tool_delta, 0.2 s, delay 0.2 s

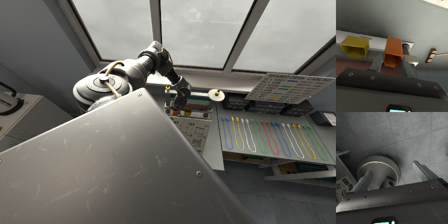R 238 956 -393, 0 100 0, -17 -1 -99, 110. L 65 735 509, -6 94 35, -99 -11 13, 44. Base. Head 55 57. Camera 1610, 0 83 55, 100 0 0

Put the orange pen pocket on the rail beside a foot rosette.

R500500500 L502500505500500500494 B500500500
